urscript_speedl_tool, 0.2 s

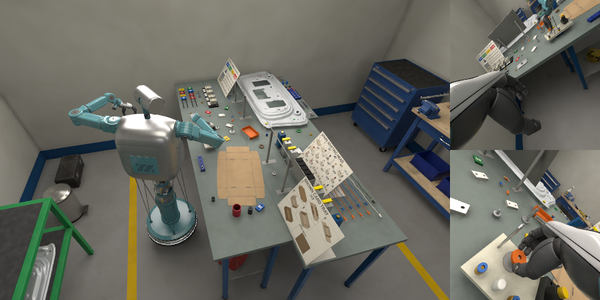R -129 1385 1675, 1 100 1, 93 -1 37, 28, tips 16 24 124, 24 68 126, 6 67 125. L -783 1220 1705, 1 100 0, -85 1 -53, 56, tips 15 -12 124, 24 -82 125, 7 -83 125. Base. Camera 1466, 0 69 73, 100 0 0

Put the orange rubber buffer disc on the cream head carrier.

speedl(in_tool([-0.002, -0.001, 0.033, -0.08, 0.07, 0.00]), a=5) # right
rq_move(220) # right
set_thumb([0.000, 0.000, 0.000]) # right
set_index([0.000, 0.000, 0.000]) # right
set_middle([0.000, 0.000, 0.000]) # right
speedl(in_tool([0.000, 0.000, 0.000, 0.00, 0.00, 0.00]), a=5) # left
rq_move(107) # left
set_thumb([0.000, 0.000, 0.000]) # left
set_index([0.000, 0.000, 0.000]) # left
set_middle([0.000, 0.000, 0.000]) # left
set_base([0.000, 0.000, 0.00])
